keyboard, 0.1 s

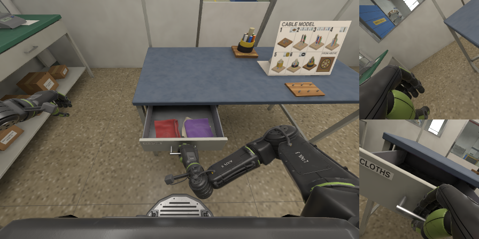R 4 606 259, -26 90 35, -2 -37 93, 7, tips 15 39 124, 20 61 125, 4 60 125, -12 59 121, -28 60 109. L -456 394 358, -5 95 30, 16 30 -94, 25, tips 15 -27 124, 21 -67 125, 4 -67 125, -13 -68 121, -27 -70 109. Base. Head 0 52. Camera 1312, 0 79 62, 100 0 0

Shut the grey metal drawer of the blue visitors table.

R> w7 x7
